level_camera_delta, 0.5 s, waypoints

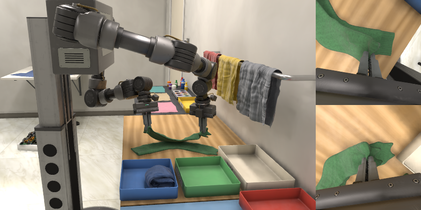R 213 446 1143, 8 100 5, 84 -4 -53, 3. L -41 447 1161, 13 94 -32, -90 -2 -43, 4. Base. Camera 537, 0 28 96, 100 -1 0

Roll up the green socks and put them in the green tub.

R497537484495490505501 L490539468512492508498 B500500500
